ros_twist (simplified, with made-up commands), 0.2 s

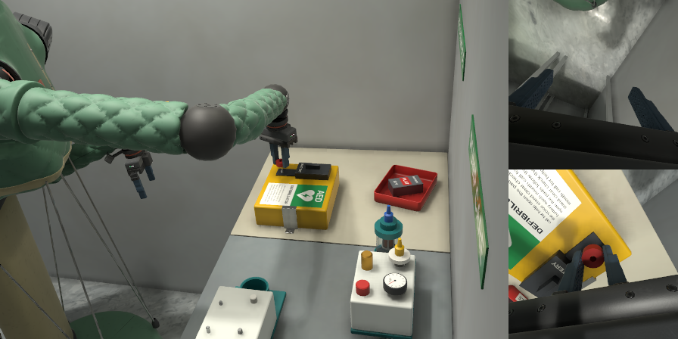R 768 -3 909, 0 0 -100, -66 75 0, 28. L 328 156 808, 12 -8 -99, 18 98 -6, 110. Camera 613 -1439 1774, 4 85 -52, 99 -12 -12

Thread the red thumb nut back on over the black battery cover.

right_twist: {linear: {x: -0.001, y: 0.002, z: -0.028}, angular: {x: 0.00, y: 0.00, z: 0.00}}
right_gripper: {position: 0.019}
left_twist: {linear: {x: 0.000, y: 0.000, z: 0.000}, angular: {x: 0.00, y: 0.00, z: 0.00}}
left_gripper: {position: 0.110}
